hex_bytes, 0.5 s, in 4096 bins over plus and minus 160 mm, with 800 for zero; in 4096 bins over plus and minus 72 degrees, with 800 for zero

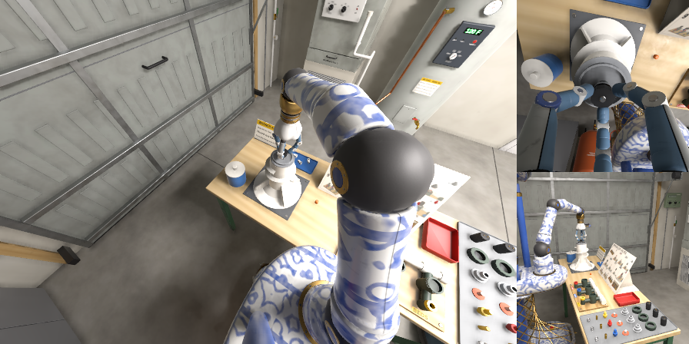R 95 485 432, 0 100 0, 59 0 -80, 29, tips 0 -22 147, 20 11 148, -20 12 147. Base. Camera 1484, 0 82 57, 100 0 0

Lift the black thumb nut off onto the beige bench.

8017F97FD800801695E9F80084E7C276E7B079087A7AF79D800800800
